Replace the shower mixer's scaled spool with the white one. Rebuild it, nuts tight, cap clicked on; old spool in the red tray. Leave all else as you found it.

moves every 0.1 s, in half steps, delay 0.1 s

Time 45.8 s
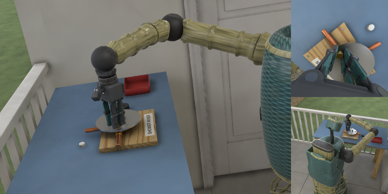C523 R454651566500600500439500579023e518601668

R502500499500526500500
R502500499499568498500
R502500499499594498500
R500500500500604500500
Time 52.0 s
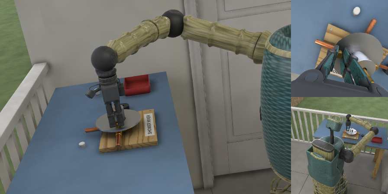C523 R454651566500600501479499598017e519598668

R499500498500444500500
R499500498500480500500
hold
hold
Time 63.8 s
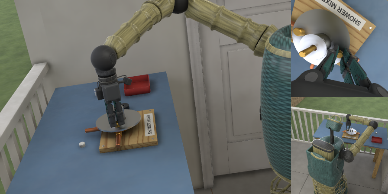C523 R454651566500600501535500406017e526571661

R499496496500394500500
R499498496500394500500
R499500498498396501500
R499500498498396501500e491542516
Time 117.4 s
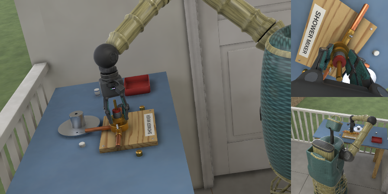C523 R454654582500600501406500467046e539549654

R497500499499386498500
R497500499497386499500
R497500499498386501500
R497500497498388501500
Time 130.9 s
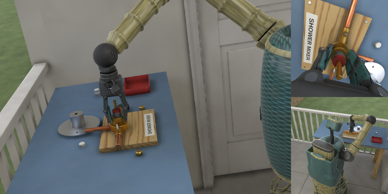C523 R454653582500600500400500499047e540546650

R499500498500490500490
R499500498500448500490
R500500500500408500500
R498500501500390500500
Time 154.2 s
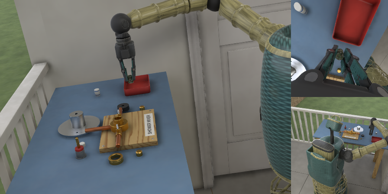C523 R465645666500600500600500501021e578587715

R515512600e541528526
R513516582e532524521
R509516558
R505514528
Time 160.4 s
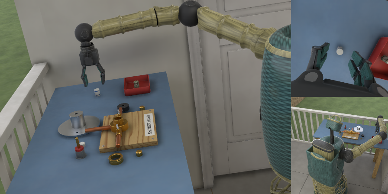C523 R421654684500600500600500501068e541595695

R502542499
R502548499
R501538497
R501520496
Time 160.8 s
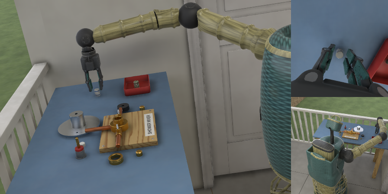C523 R421662684500600500600500501038e541598696

hold
hold
R500498500500500500462
hold
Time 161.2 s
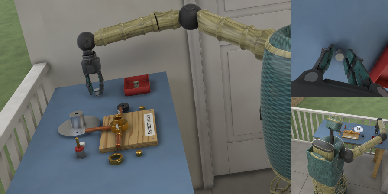C523 R421664684500600500600500501038e541599696

hold
hold
hold
hold
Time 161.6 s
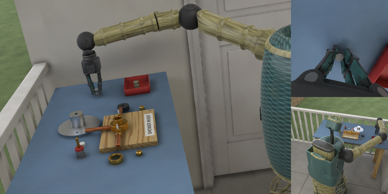C523 R421664684500600500600500501021e541599696

R501486497
R502470493
R511460469
R519458439
R526462415
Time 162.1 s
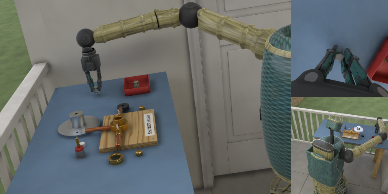C523 R423658680500600500600500501021e543594696

R529468404
R531472399
R532476396
R532478396
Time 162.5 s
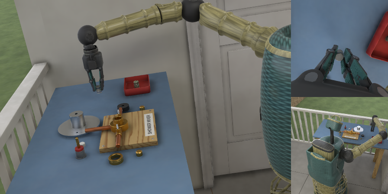C523 R429652659499600501600501501021e545588695

R530480397e496484489
R530480397
R532482396
R532482394
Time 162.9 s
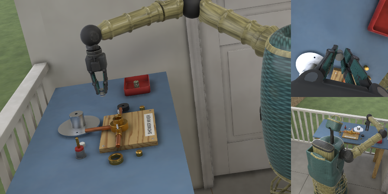C523 R435648640500600501600500501021e544585692

R532484394
R532486396
R532488396
R532490396
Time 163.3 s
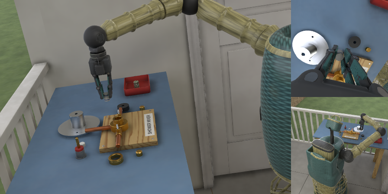C523 R442645617500600500600500501021e541579687

R530490395
R530494395
R531498399
R527510417
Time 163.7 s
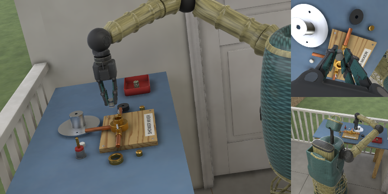C523 R450643592500600500600500501021e535573676

R518516441
R509518470
R503514490
R500508500
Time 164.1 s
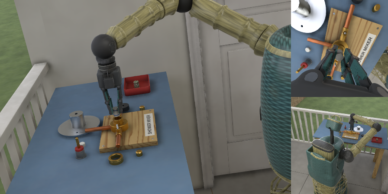C523 R454646581500600500600500501021e532573672

hold
R500500500
hold
hold
hold
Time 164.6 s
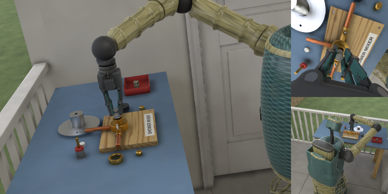C523 R454647582500600500600500501021e532573672

R501500502
R503502503
R504506505
R503508501
R500510500
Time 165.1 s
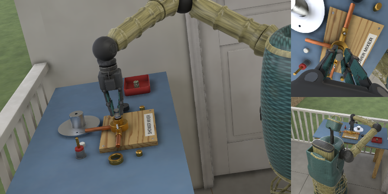C523 R454648582500600500600500501021e533574673

R500510500
R500510500
R500514500
R500518500
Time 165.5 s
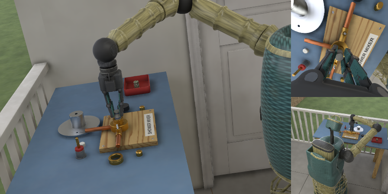C523 R454650582500600500600500501021e532575673

R500516500
R502516499
R502520499
R502522499
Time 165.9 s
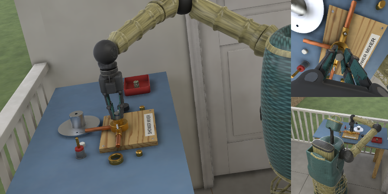C523 R454651582499600500600501501021e532575673

R502522499
R502522499
R500526500
R500530500
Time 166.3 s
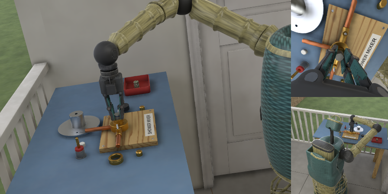C523 R454652582499600500600501501021e532576673

R500536500
R500502500
hold
hold
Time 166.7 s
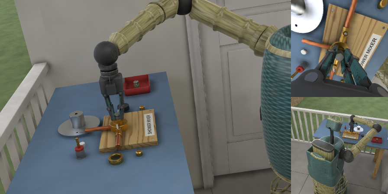C523 R454652582500600500600500501021e532576673

hold
hold
hold
R502500499500500500517
hold
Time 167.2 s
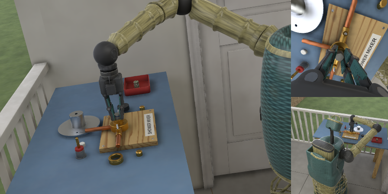C523 R454652582500600500600500501022e532576673

hold
R500500500
R500490500
R500472500
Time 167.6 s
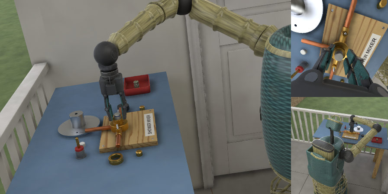C523 R454651582500600500600500501038e532575673

R487458487500500500517
R464460462
R441472440
R432482430
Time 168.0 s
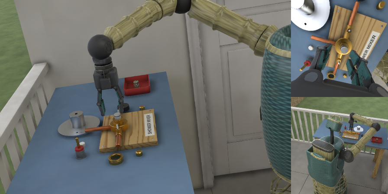C523 R447643575500600500600500501055e528573665

R429488429
R429494429
R427500428
R427504428
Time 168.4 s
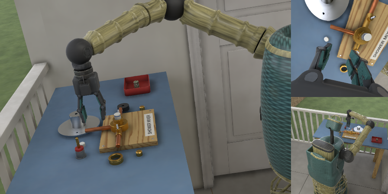C523 R432642560501600500600499501055e516576646

R436508435
R451516449
R468520469
R485518486
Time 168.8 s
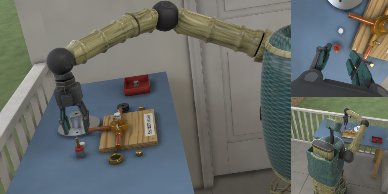C523 R421644549501600500600499501055e509581631

R497512497
hold
hold
R500500500
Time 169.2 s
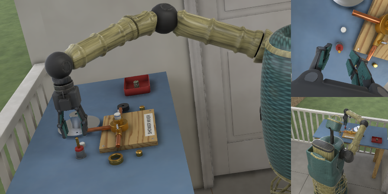C523 R420646548500600500600500501055e509581631

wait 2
R500520500500500500492
R500540500
R499554503
R498554501
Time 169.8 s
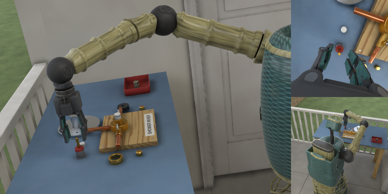C523 R420653549500600500600500501047e508585631

R500554500
R500554500
R498544501
R500532500
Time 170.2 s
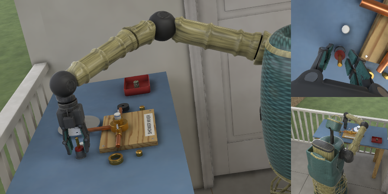C523 R420663549500600500600500501047e507589632

R500516500
hold
hold
R502498499500500500460
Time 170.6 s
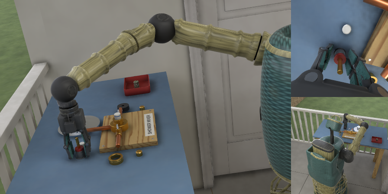C523 R420667549500600500600500501047e506591632

R502500499500500500460
R500500500500500500460
R500500500500500500471
hold
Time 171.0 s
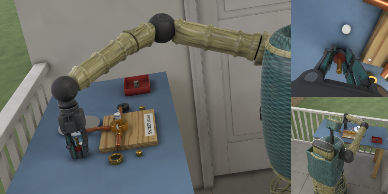C523 R420667549500600500600500501029e506591632

hold
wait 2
R500484500
R503468501
R518450515
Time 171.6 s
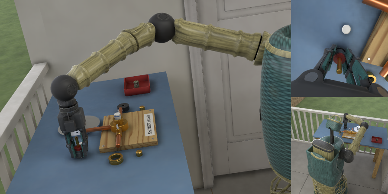C523 R420665549500600500600500501028e506590632

R537440534
R554438553
R567444566
R574452570
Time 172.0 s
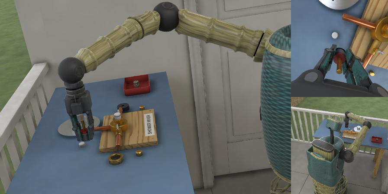C523 R431651559499600500600501501028e515580646

R577458571
R578464573
R576472574
R564486563
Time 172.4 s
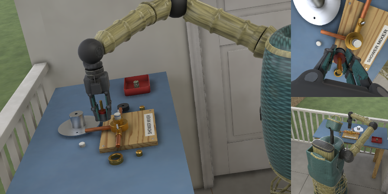C523 R447643575499600499600501501028e527573665

R548500549
R525510525
R509512508
hold
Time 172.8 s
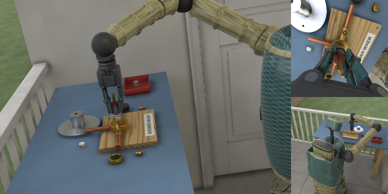C523 R454644582500600500600500501028e533573672

hold
R500500500
hold
hold
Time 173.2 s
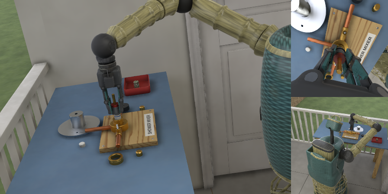C523 R454645582500600500600500501028e533573672

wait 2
R501500502
R503504501
R503506501
R500510500
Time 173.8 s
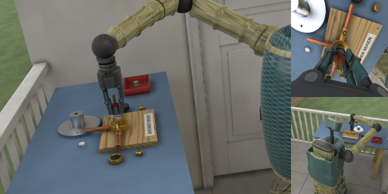C523 R454646582500600500600500501028e533574673

R500510500
R500510500
R500510500
R502510499
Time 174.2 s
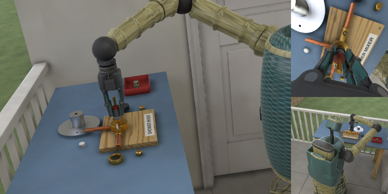C523 R454648582500600500600500501028e532575673

R502510499
R500510500
R500510500
R499510498
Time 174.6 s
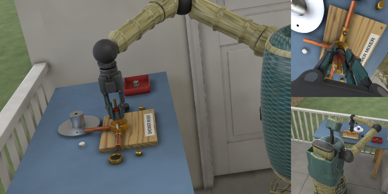C523 R454650582500600500600500501028e532576673

R499510498
R499514498
R500500500
hold
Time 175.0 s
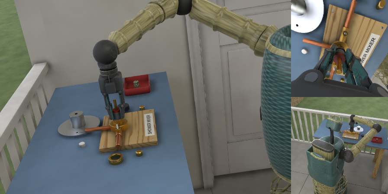C523 R454651582500600500600500501028e532576673

hold
hold
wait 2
R499500498500500500519
hold
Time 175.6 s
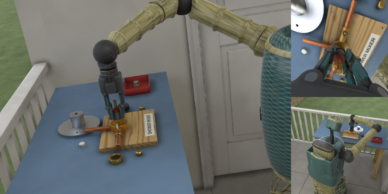C523 R454651582500600500600500501031e532576673

R500500500
hold
R500484500
R500454500
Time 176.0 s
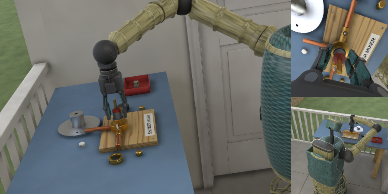C523 R454650582500600500600500501048e532576673

R502426499
R502410499
R499428477500500500523
R497468442
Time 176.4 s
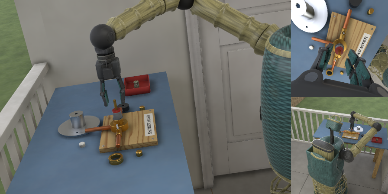C523 R454634582500600499600500501048e534570672

R498508412
R495526405
R496534406
R497540410
